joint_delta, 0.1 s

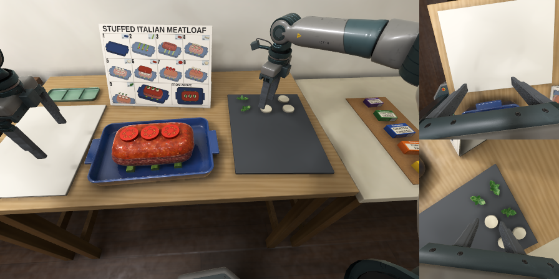R joints 96 41 -104 78 -83 81 -6, 705 -322 59, -1 0 -100, 67 -74 -1, 59. L joints 104 59 -107 100 -84 84 -55, 595 401 98, 0 0 -100, 100 -8 0, 128. Torso joints 687. Base. Head -9 49. Camera 133 -12 549, 64 -10 -76, -15 -99 0

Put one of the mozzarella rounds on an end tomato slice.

R491504499491493488502500
